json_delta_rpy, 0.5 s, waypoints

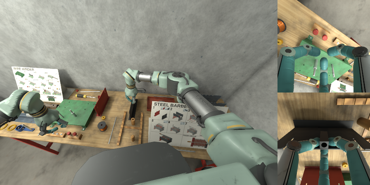R 587 -39 934, 0 0 -100, -70 72 0, 8, tips 0 -15 145, 13 9 145, -4 4 145. L 419 394 987, -1 0 -100, -74 67 0, 17, tips 0 17 133, 14 -9 133, -15 -8 133. Base. Camera 108 -11 1522, 68 -12 -72, -16 -99 0

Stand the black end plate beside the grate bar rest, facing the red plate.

{"right": {"position": {"x": -0.7, "y": -0.1, "z": 0.3}, "grip": 0.00, "thumb": {"thumb_x": 0.0, "thumb_y": -1.1, "thumb_z": 0.0}, "index": {"index_x": 1.1, "index_y": 0.0, "index_z": 0.0}, "middle": {"middle_x": -1.1, "middle_y": 0.0, "middle_z": 0.1}}, "left": {"position": {"x": -0.6, "y": 0.0, "z": 0.3}, "rotation": {"roll": 0.1, "pitch": -0.1, "yaw": 0.0}, "thumb": {"thumb_x": 0.0, "thumb_y": 0.3, "thumb_z": 0.2}, "index": {"index_x": -0.3, "index_y": 0.1, "index_z": 0.0}, "middle": {"middle_x": -0.2, "middle_y": 0.0, "middle_z": 0.0}}}
